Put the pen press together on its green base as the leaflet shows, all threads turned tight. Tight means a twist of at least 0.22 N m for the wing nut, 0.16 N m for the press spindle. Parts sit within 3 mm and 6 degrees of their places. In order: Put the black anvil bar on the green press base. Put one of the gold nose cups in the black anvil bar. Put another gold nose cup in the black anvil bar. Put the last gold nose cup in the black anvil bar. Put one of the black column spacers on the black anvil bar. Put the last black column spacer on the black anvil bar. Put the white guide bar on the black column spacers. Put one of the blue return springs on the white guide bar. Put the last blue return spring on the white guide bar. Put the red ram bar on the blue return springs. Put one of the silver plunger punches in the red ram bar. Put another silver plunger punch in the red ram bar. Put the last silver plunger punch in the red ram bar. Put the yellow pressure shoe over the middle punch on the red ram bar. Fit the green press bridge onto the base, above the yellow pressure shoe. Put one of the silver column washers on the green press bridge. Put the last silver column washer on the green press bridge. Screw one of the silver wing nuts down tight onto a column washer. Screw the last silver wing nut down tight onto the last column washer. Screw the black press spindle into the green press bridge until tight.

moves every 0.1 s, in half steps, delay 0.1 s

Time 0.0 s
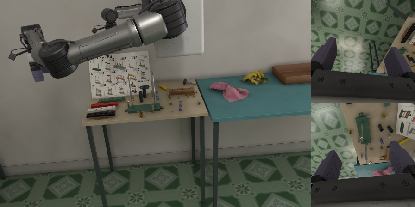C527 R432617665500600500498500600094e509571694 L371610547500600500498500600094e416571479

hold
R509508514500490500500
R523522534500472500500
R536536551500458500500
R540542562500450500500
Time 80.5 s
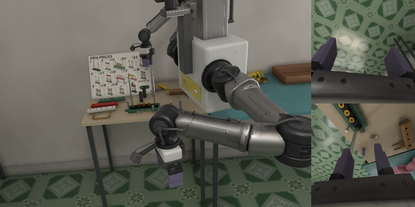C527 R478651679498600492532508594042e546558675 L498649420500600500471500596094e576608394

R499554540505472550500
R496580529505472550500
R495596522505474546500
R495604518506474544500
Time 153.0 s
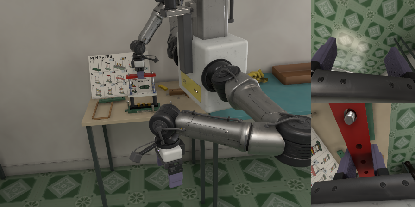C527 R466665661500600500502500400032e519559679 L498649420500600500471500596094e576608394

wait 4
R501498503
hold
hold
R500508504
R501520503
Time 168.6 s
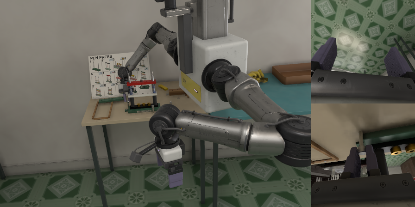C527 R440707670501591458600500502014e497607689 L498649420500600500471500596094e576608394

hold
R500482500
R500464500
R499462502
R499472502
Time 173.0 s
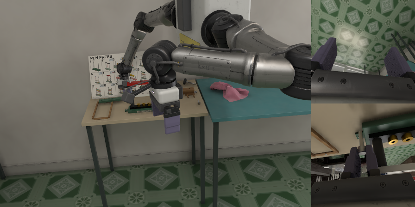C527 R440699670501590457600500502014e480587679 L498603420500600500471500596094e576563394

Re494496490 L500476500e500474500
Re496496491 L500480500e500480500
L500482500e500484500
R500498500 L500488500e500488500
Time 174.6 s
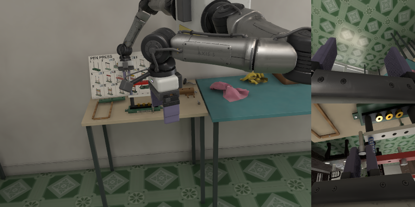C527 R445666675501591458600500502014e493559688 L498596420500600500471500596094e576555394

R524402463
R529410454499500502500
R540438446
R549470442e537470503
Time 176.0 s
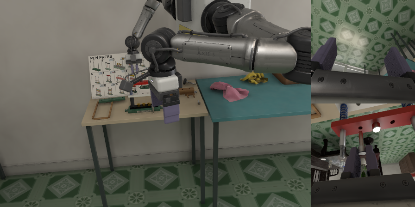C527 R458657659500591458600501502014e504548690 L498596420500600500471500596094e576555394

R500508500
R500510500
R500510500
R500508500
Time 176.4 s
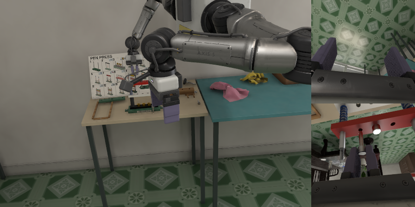C527 R458659659500591458600501502014e503549690 L498596420500600500471500596094e576555394

R498508499
R500510500
R500508500
hold
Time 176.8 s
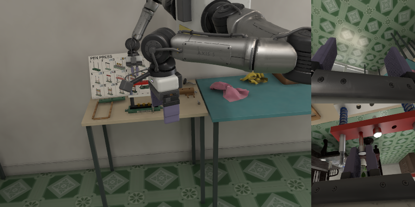C527 R458661659500591458600501502014e502551690 L498596420500600500471500596094e576555394

hold
hold
R500510500
R500520500
R500524500
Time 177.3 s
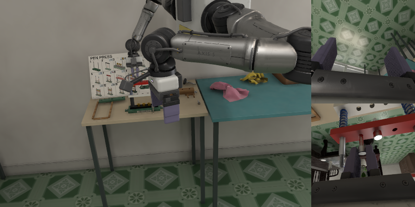C527 R458662659500591458600501502014e502551690 L498596420500600500471500596094e576555394

R500524500
R500524500
R500520500
R500512500
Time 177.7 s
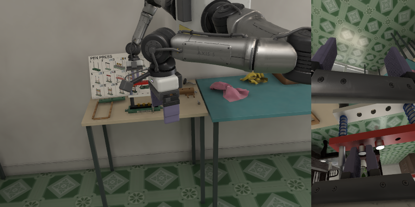C527 R458667659500591458600501502014e499554689 L498596420500600500471500596094e576555394

hold
hold
hold
R500500500500500500511
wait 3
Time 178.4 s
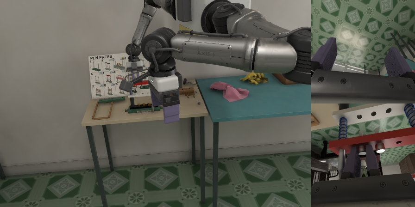C527 R458668659500591458600501502016e498556689 L498596420500600500471500596094e576555394

hold
hold
R501486503501500498500
R505462512504500497500
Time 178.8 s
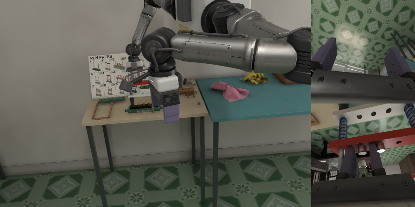C527 R458667659501591458600500502025e498555689 L498596420500600500471500596094e576555394

R517456507510502498500
R531474485519506499500
R539494464524508497500
R540500458527508496500e485480494
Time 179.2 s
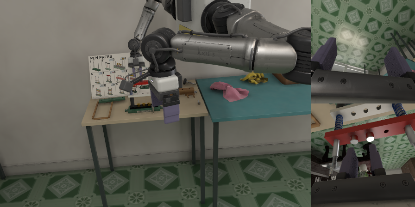C527 R464662657501595469600498499025e502548690 L498596420500600500471500596094e576555394

R538502461526506498500e479488493
R537506465524506497500e484504496
R534510466524508497507e491518500
R534532470533510497500e480548499
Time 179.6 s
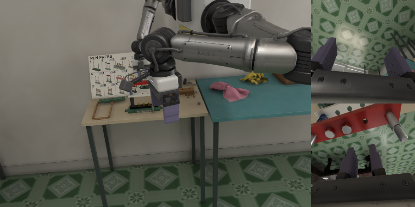C527 R471662650502599485600497494025e499547689 L498596420500600500471500596094e576555394

R531560476542512497500
R521580482545512497500
R515590490543512496500
R514590496540512496500
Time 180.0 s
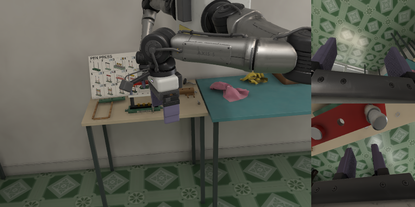C527 R477676645505599514599497485032e492562687 L498596420500600500471500596094e576555394

R514584496539512495500
R511568497533508497500
R508550497524506497500
R506528501513504498500
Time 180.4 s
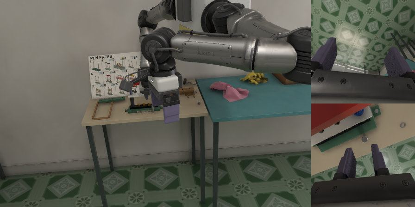C527 R479693645509591539597500477032e483587678 L498596420500600500471500596094e576555394

hold
hold
hold
R500522509
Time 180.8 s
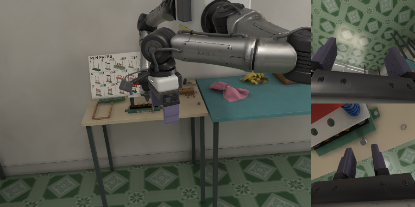C527 R480694645510591541597500476032e483589677 L498596420500600500471500596094e576555394

R502544517
R505550521
R504542518502500501500
R503532515
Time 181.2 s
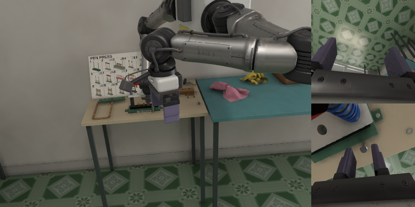C527 R480703648510591541597500476032e483594675 L498596420500600500471500596094e576555394

R503524511
R502514505
R501504503
hold
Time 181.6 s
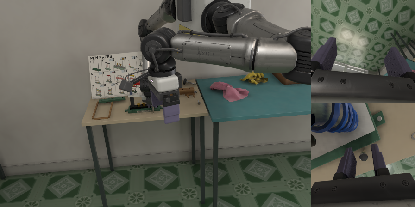C527 R481707650510590541597500476032e484596674 L498596420500600500471500596094e576555394

R499500502500500500468
R500500500
hold
hold
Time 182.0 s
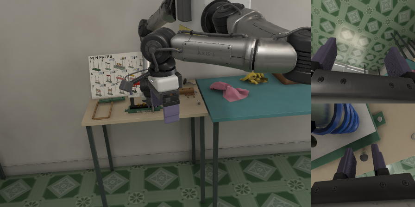C527 R481707650510590541597500476025e484596674 L498596420500600500471500596094e576555394

hold
hold
hold
hold
R499470497
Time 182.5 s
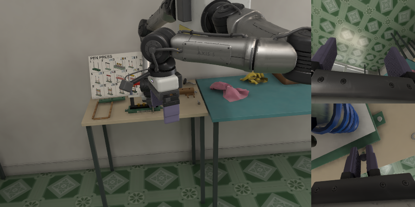C527 R481707650510590541597500476014e484596674 L498596420500600500471500596094e576555394

R498440495500504500500
R498420483500516500500
R500414470500528500500
R499406472500536500500
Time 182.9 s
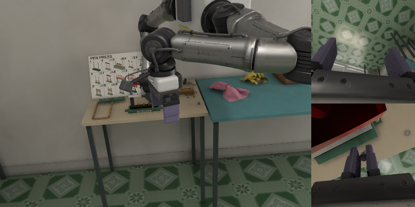C527 R481696648512591541596500472014e484589678 L498596420500600500471500596094e576555394

R496402486500538500500
R491402504501538498500
R488404514499536497500
R485406524498536499500
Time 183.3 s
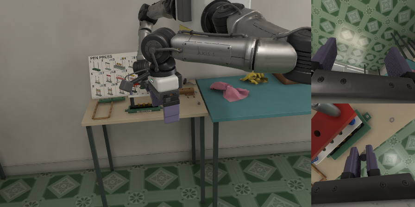C527 R480676645522591536585501448014e486575683 L498596420500600500471500596094e576555394

R485410533500538500500
R486420547500542500500
R488434557500542500500
R493468560501534498500
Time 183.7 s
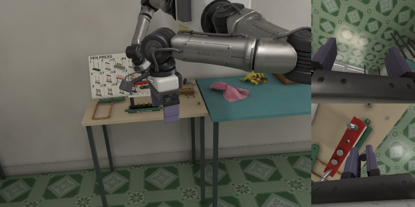C527 R476655654532591527565500424014e495553688 L498596420500600500471500596094e576555394

R495502552500524500500
R498522529500514500500
R500524509
R500516500
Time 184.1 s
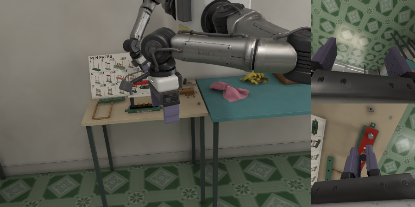C527 R476655662536591522552500414014e496551689 L498596420500600500471500596094e576555394

hold
hold
hold
hold
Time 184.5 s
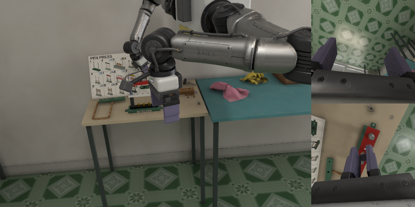C527 R476657662536591522552500415014e496552689 L498596420500600500471500596094e576555394

R500504500
R500508500
R500510500
R500510500
R500508500
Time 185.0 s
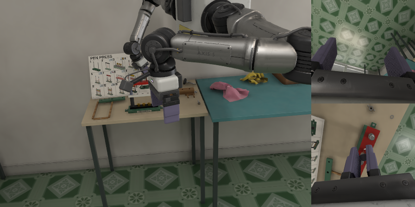C527 R475659662536591522552500415014e495553688 L498596420500600500471500596094e576555394

R500508500
R500510500
R500510500
hold
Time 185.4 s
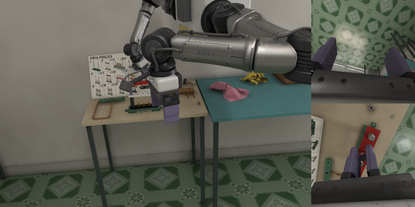C527 R476661662536591522552500415014e494555688 L498596420500600500471500596094e576555394

hold
hold
R500510500
R500520500
R500524500
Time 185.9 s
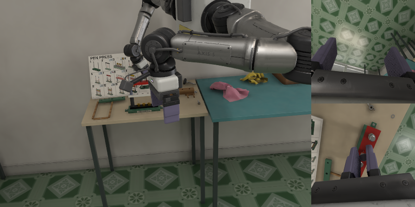C527 R476662662536591522552500415014e494556688 L498596420500600500471500596094e576555394

R500524500
R500524500
R500520500
R500512500
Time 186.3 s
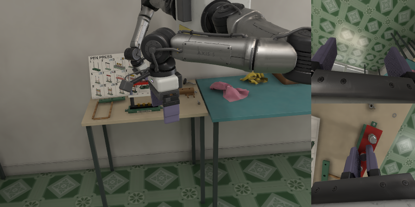C527 R476668662536591522552500415014e492560687 L498596420500600500471500596094e576555394

hold
hold
R500500500500500500511
hold
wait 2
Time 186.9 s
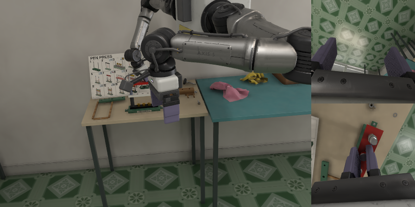C527 R476668662536591522552500415014e492560687 L498596420500600500471500596094e576555394

hold
hold
R496492498
R489474494
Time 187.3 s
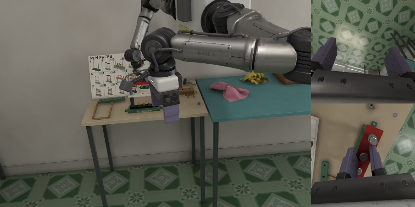C527 R476668662536591522552500415025e492560687 L498596420500600500471500596094e576555394

R486466493
R488470493
R494482494
hold
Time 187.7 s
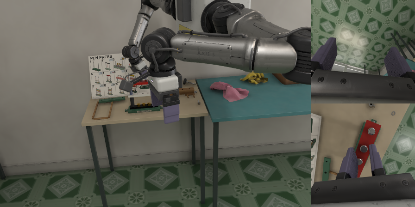C527 R473662661536591522552500415025e493557688 L498596420500600500471500596094e576555394

R500498500
hold
R500500500
hold
L500504500
Re506504501 L500508500e500510500
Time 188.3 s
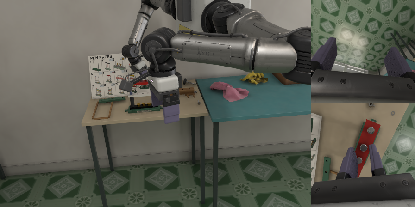C527 R473662661536591522552500415025e493557688 L498596420500600500471500596094e576555394

R500498500 L500514500e500516500
R500498500e510504503 L500516500e500520500
Re510504503 L500520500e500520500
Re510508503 L500524500e500524500
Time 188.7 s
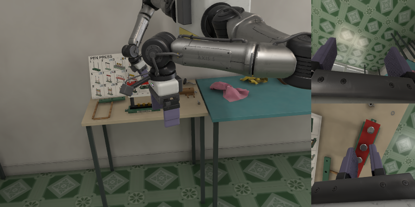C527 R473661661536591522552500415025e495558688 L498600420500600500471500596094e576559394

Re512508504 L500528500e500528500
Re514510503 L500530500e500532500
Re516510504 L500534500e500536500
R500498500e517512502 L500538500e500538500
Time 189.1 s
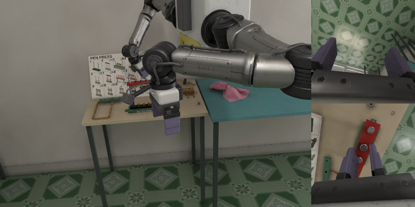C527 R473661661536591522552500415025e497560689 L498606420500600500471500596094e576564394

Re519512503 L500540500e500540500
Re519516503 L500542500e500542500
Re520516501 L500542500e500544500
Re520518501 L500544500e500544500
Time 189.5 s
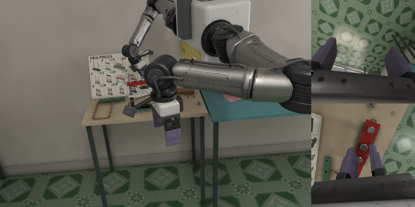C527 R473661661536591522552500415025e502563689 L498616420500600500471500596094e576574394

Re520518501 L500546500e500544500
Re521518500 L500546500e500544500
Re521520500 L500546500e500544500
Re521520500 L500544500e500544500
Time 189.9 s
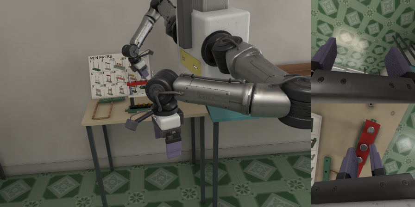C527 R473661661536591522552500415025e505566689 L498624420500600500471500596094e576581394

Re521520500 L500544500e500544500
Re521522500 L500544500e500544500
R500502500e522522498 L500544500e500544500
Re522524498 L502542501e500544500
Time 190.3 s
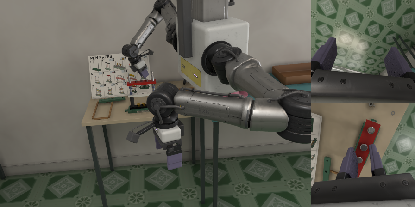C527 R473661661536591522552500415025e509571689 L498634420500600500471500596094e576591394

Re522524498 L500538500e500544500
Re519522499 L500534500e500540500
Re517520498 L500532500e500534500
Re513518498 L500530500e500530500
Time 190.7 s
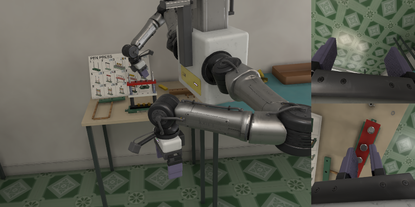C527 R473661661536591522552500415025e515576689 L498643420500600500471500596094e576602394

Re512516499 L500526500e500526500
R500502500e510514498 L500522500e500522500
Re507512499 L500518500e500518500
L500514500e500514500
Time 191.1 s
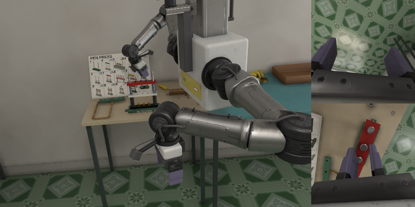C527 R473661661536591522552500415025e516579688 L498647420500600500471500596094e576606394

L500510500e500508500
L500506500
hold
hold
